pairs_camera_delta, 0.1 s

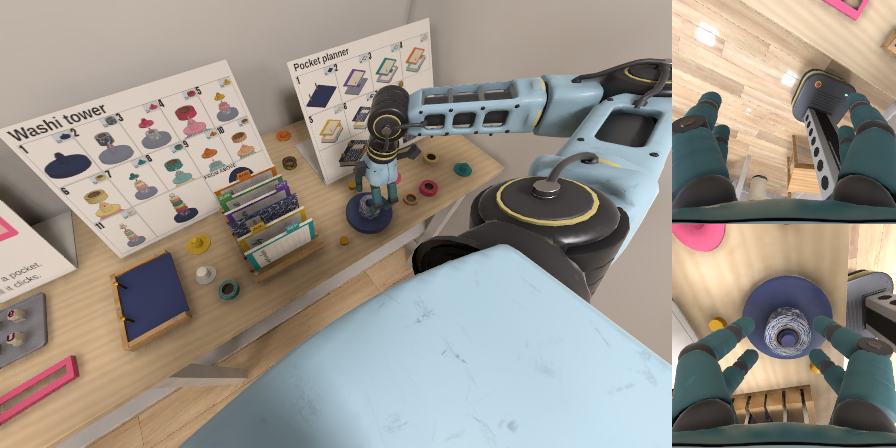R 88 -67 611, 0 52 85, 36 80 -48, 53, tips 18 -35 131, 19 35 131, -19 34 131, -19 -35 131. L -470 315 170, 0 53 85, 50 -74 46, 112, tips 19 66 131, 19 -66 131, -19 -66 131, -19 66 131. Base. Head -40 59. Camera 557, 0 -52 -85

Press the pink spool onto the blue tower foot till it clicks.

R: position x=+19 y=-42 z=+6 rotation rx=-0.1 ry=-5.2 rz=-8.7 grip=-9 thumb thumb_x=+0 thumb_y=+5 thumb_z=+0 index index_x=+0 index_y=-5 index_z=+0 middle middle_x=+0 middle_y=-5 middle_z=+0 ring ring_x=+0 ring_y=+5 ring_z=+0 | L: position x=+0 y=+0 z=+0 | base forward=+0 left=+0 turn_left=+0.0
